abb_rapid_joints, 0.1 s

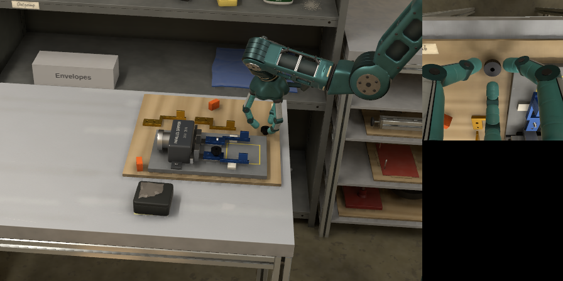R joints -34 19 79 -40 -106 -84, 441 163 941, 0 0 -100, -33 94 0, 34, tips 0 -26 152, 22 12 153, -22 13 152. Torso joints 845. Base. Camera -679 1230 1925, 65 -51 -56, -60 -80 3
MoveAbsJ [-34.3,19.3,78.8,-40.4,-106.0,-83.8], vmax, fine, tool0;
g_MoveTo 33.8;
Set_thumb [0.0,-25.6,152.1];
Set_index [21.6,12.4,152.6];
Set_middle [-21.7,12.5,152.3];
Set_torso [845.2];
Set_base [0.0,0.0,0.0];

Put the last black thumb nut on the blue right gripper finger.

MoveAbsJ [-34.5,18.9,76.6,-40.0,-103.7,-81.8], vmax, fine, tool0;
g_MoveTo 34.2;
Set_thumb [0.0,-25.8,152.2];
Set_index [21.7,12.8,152.7];
Set_middle [-21.8,12.4,152.3];
